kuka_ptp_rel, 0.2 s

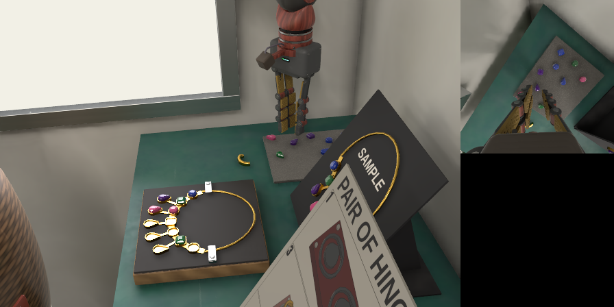R joints -48 47 20 66 0 47 -12, 509 543 60, -1 0 -100, 86 -50 -1, 22. Torso joints 258. Camera 660 -314 567, -27 79 -55, 96 29 -6

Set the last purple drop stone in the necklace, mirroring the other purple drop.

PTP_REL {A1 -0.08, A2 0.09, A3 -0.04, A4 -0.09, A5 -0.24, A6 0.08, A7 0.17}
